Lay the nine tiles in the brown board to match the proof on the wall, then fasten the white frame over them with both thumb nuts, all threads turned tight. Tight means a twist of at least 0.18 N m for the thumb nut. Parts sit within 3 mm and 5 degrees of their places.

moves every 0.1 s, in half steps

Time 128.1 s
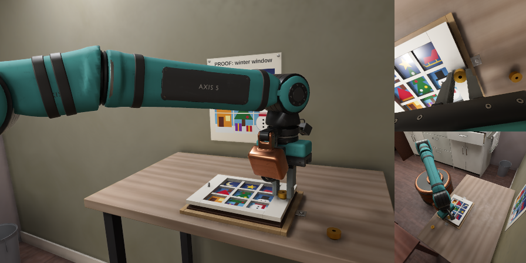C511 R546571399500600500571500429023

hold
R497496500500508500500
hold
hold
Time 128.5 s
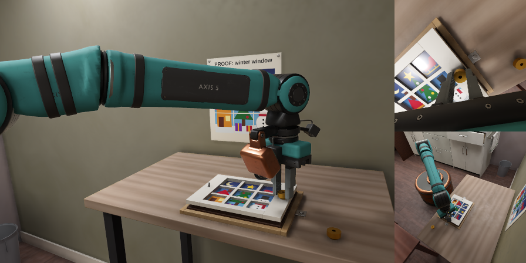C511 R546571399500600500559500419023

R498496499500500500513
hold
hold
hold
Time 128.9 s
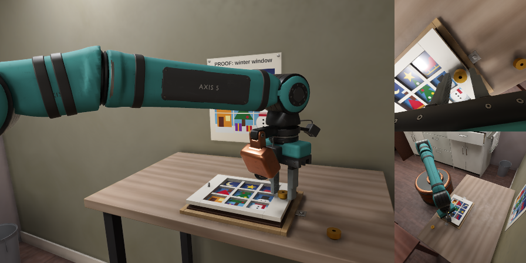C511 R546571399500600500558500419036

R496496499501476498500
R496494499501434498500
R497492500500400500500
R499492499499386499500
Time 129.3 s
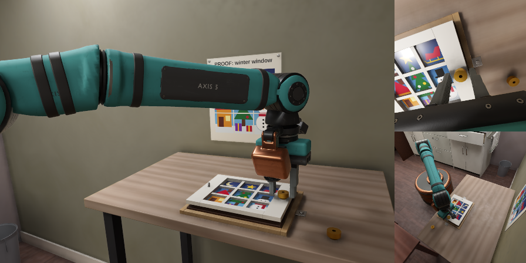C511 R546571399500600500588500453036

R499492498499382498500
R497492499500382500500
R498490498500382500500
R498492500500382500500
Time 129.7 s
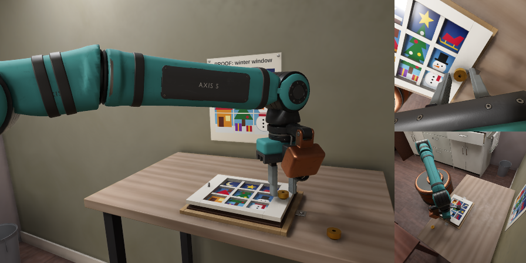C511 R546570399500600500596500528036

R496490499500382498500
R496492498500382500500
R498492499500382500500
R499492499500382500500
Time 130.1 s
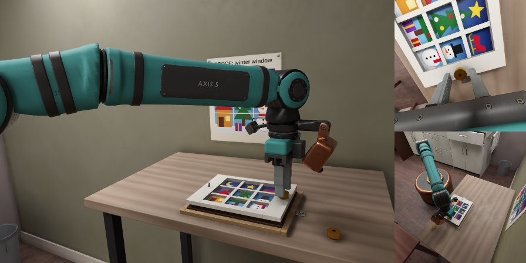C511 R546569399500600500548500588036

R497492499502382499500
R497490499502382499500
R498492498500382500500
R498492498500382500500
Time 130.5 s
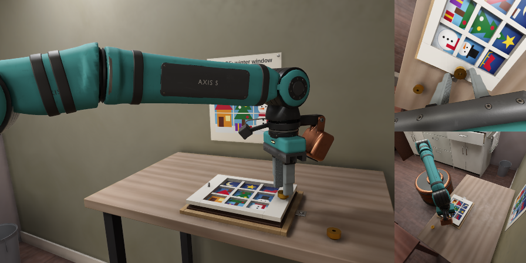C511 R546568399500600500472500596036

R498492500500382498500
R498492499501382498500
R498492499500382500500
R497492500500382500500
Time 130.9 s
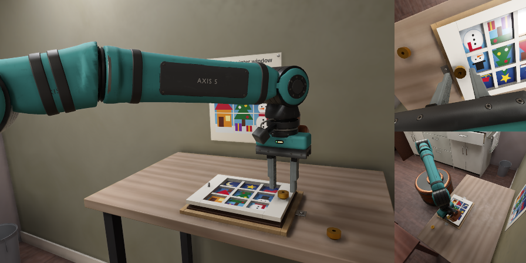C511 R546567399500600500412500548036

R497492499500382500500
R497490499500382500500
R498492498500382500500
R498492498500384500500
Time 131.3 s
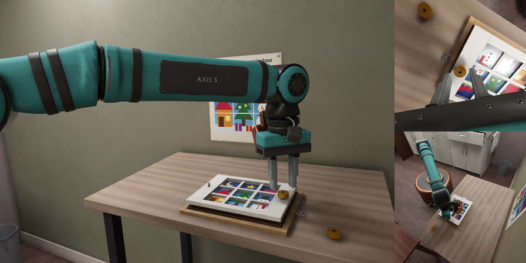C511 R546567399500600500404500472036

R496494499500406500500
R498494499500448500500
R498496499500482500500
R498496499
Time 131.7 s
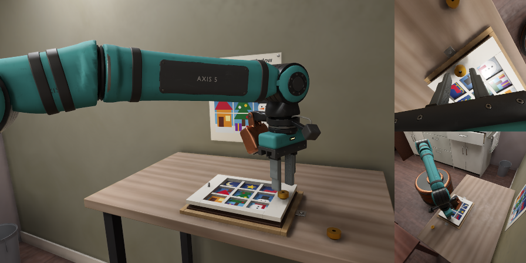C511 R546566399500600500418500442036

hold
R498496496500500500500
R506496485500496500500
R516496467500490500500
R529496442500480500500
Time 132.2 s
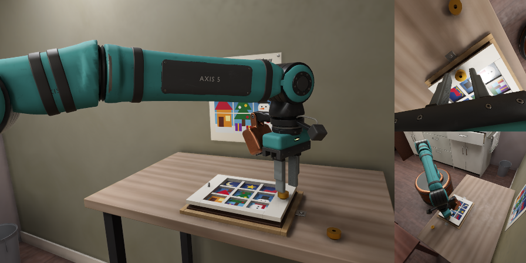C511 R548566396500600500421500439036

R537498423500474500500
R543498411500470500500
R544498411500470500500
R539500418500472500500
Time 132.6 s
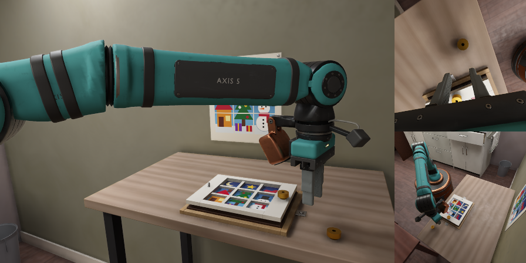C511 R556566379500600501434500425036

R533506429499478499500
R523516450499484498500
R515524468499490498500
R507524482500494500500
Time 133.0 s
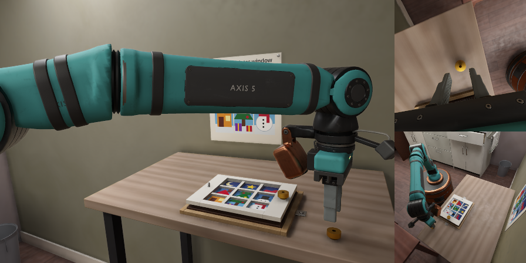C511 R561570371500600500442500418036

R501516492
R498506497
R497500500
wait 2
R497508500
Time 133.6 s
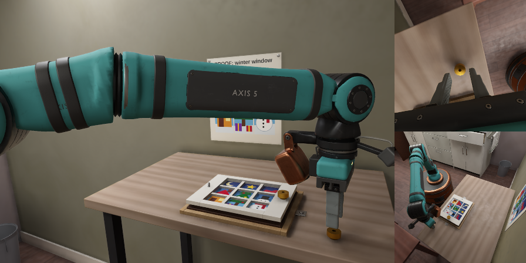C511 R561572370500600500443500418036

R497520500
R497526500
R499522498
R497516500
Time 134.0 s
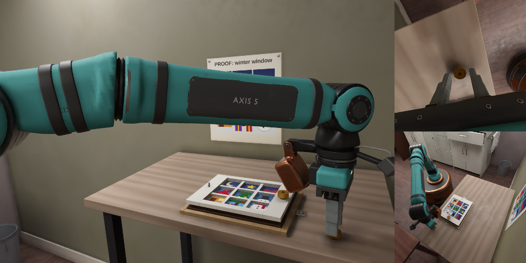C511 R561577370500600500443500418036

R497514500
R497508500
R499502498
R499498498
